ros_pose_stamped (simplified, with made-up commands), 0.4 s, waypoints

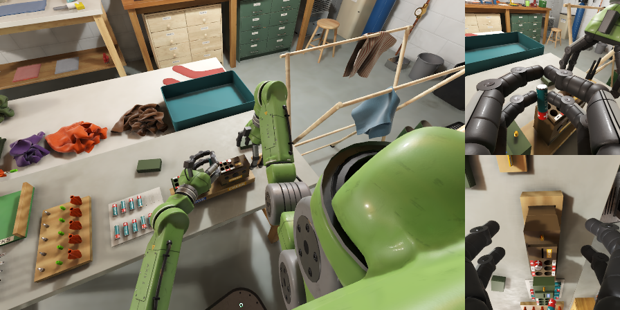R 483 -367 994, 4 20 -98, -98 18 0, 100, tips 18 -58 147, 18 58 147, -18 58 146, -18 -58 146. L 502 -216 1055, 61 -77 -18, -77 -63 9, 0, tips 18 8 145, 18 -6 144, -18 -13 146, -18 13 146. Base. Camera 95 -42 1623, 52 -34 -78, -54 -84 0
right_pose: {position: {x: 0.4831, y: -0.3674, z: 0.9942}, orientation: {x: -0.638, y: 0.763, z: 0.065, w: 0.079}}
right_gripper: {position: 0.0999}
right_thumb: {thumb_x: 0.0185, thumb_y: -0.0579, thumb_z: 0.1469}
right_index: {index_x: 0.0184, index_y: 0.0579, index_z: 0.1467}
right_middle: {middle_x: -0.0184, middle_y: 0.0578, middle_z: 0.1465}
right_ring: {ring_x: -0.0184, ring_y: -0.0577, ring_z: 0.1465}
left_pose: {position: {x: 0.5023, y: -0.2163, z: 1.0551}, orientation: {x: 0.706, y: -0.304, z: 0.561, w: 0.305}}
left_gripper: {position: 0.0000}
left_thumb: {thumb_x: 0.0184, thumb_y: 0.0080, thumb_z: 0.1446}
left_index: {index_x: 0.0184, index_y: -0.0064, index_z: 0.1438}
left_middle: {middle_x: -0.0184, middle_y: -0.0127, middle_z: 0.1461}
left_ring: {ring_x: -0.0184, ring_y: 0.0131, ring_z: 0.1460}
base: {forward: 0.0000, left: 0.0000, turn_left: 0.000}

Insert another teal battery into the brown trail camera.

right_pose: {position: {x: 0.4847, y: -0.3677, z: 0.9937}, orientation: {x: -0.639, y: 0.763, z: 0.065, w: 0.079}}
right_gripper: {position: 0.0994}
right_thumb: {thumb_x: 0.0185, thumb_y: -0.0581, thumb_z: 0.1469}
right_index: {index_x: 0.0184, index_y: 0.0574, index_z: 0.1472}
right_middle: {middle_x: -0.0184, middle_y: 0.0584, middle_z: 0.1469}
right_ring: {ring_x: -0.0184, ring_y: -0.0580, ring_z: 0.1464}
left_pose: {position: {x: 0.4833, y: -0.2826, z: 1.0431}, orientation: {x: 0.605, y: -0.331, z: 0.633, w: 0.351}}
left_thumb: {thumb_x: 0.0184, thumb_y: 0.0071, thumb_z: 0.1445}
left_index: {index_x: 0.0184, index_y: -0.0051, index_z: 0.1434}
left_middle: {middle_x: -0.0184, middle_y: -0.0053, middle_z: 0.1436}
left_ring: {ring_x: -0.0184, ring_y: 0.0059, ring_z: 0.1436}
base: {forward: -0.0001, left: 0.0000, turn_left: 0.000}
